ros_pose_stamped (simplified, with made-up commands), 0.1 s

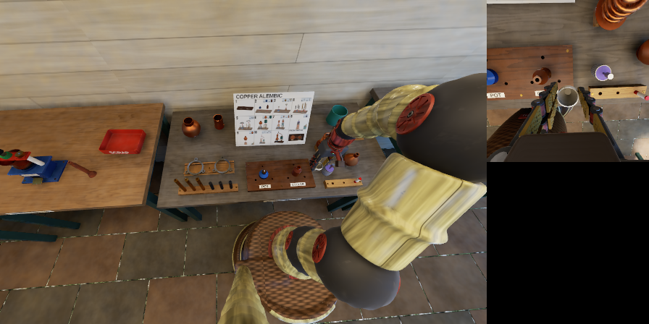R 384 -196 147, 0 -1 -100, 0 -100 1, 41. Base. Camera 39 185 872, 47 -3 -88, -6 -100 0
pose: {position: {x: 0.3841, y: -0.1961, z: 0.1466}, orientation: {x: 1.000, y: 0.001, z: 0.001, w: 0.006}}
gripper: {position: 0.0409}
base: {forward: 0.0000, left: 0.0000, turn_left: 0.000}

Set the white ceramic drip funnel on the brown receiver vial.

pose: {position: {x: 0.3987, y: -0.1477, z: 0.1578}, orientation: {x: 1.000, y: 0.001, z: 0.002, w: -0.001}}
gripper: {position: 0.0367}
base: {forward: -0.0001, left: 0.0001, turn_left: 0.000}
